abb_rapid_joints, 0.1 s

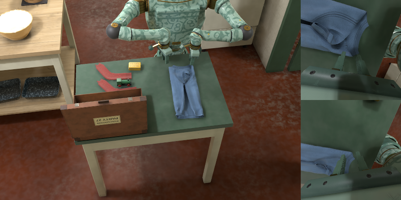R joints 105 35 -103 131 -121 90 136, 358 -98 83, -1 7 -100, -91 -40 -2, 32. L joints 89 31 -88 126 111 -105 38, 370 67 69, -1 -10 -100, -100 1 1, 33. Torso joints 253. Base. Camera 1894 -287 1542, -64 4 -77, 8 100 -2
T_ROB_R: MoveAbsJ [105.3,35.2,-102.8,131.4,-121.0,90.2,135.6], vmax, fine, tool0;
T_ROB_R: g_MoveTo 31.6;
T_ROB_L: MoveAbsJ [89.0,30.8,-88.5,126.0,111.5,-104.8,37.6], vmax, fine, tool0;
T_ROB_L: g_MoveTo 32.6;
Set_torso [253.1];
Set_base [0.0,0.0,0.0];

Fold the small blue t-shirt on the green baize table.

T_ROB_R: MoveAbsJ [103.7,34.2,-101.7,130.1,-122.0,90.9,142.1], vmax, fine, tool0;
Set_base [0.1,0.0,0.0];
